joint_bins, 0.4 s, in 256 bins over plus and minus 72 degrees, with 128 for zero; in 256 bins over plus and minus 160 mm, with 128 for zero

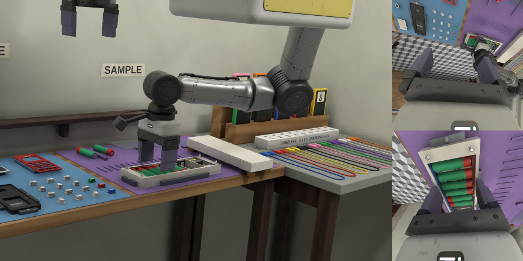R joints 21 27 -65 109 30 -94 -20, 325 -86 44, 0 0 -100, 100 -7 0, 71. L joints 75 26 -79 116 80 -99 88, 420 51 333, 0 0 -100, 0 -100 0, 94. Torso joints 487. Base. Camera -563 778 405, 65 -73 -22, -73 -68 9

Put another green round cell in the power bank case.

153 121 110 114 128 118 89 116 128 128 128 128 128 128 128 255 128 128 128 128
